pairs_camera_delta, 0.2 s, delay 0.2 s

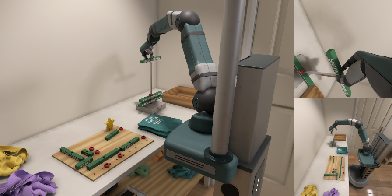R 15 -247 1532, 31 67 67, -81 -18 55, 7, tips 15 32 124, 15 61 125, 7 45 62. Base. Camera 1371, 0 -94 -33

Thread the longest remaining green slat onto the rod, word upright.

position x=+0 y=+10 z=+4 rotation rx=-0.4 ry=+0.2 rz=-0.1 grip=-7 thumb thumb_x=+0 thumb_y=+11 thumb_z=-3 index index_x=+2 index_y=-11 index_z=-4 | base forward=+0 left=+0 turn_left=+0.0
